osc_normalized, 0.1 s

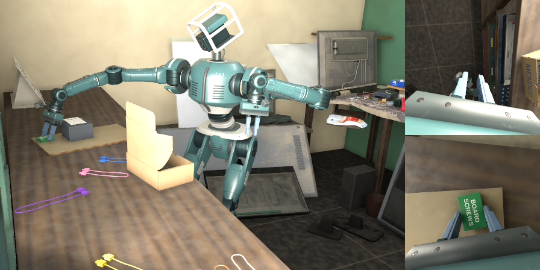R 539 -637 830, 37 -9 -93, -25 -97 -1, 49. L 349 327 977, 13 -1 -99, 57 -82 8, 22. Base. Camera 1936 939 1516, -84 -44 -31, -48 88 3

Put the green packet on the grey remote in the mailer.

[0.000, 0.000, 0.009, 0.000, 0.000, 0.000, 0.17, 0.000, 0.000, 0.000, 0.000, 0.000, 0.000, 0.60, 0.000, 0.000, 0.000]
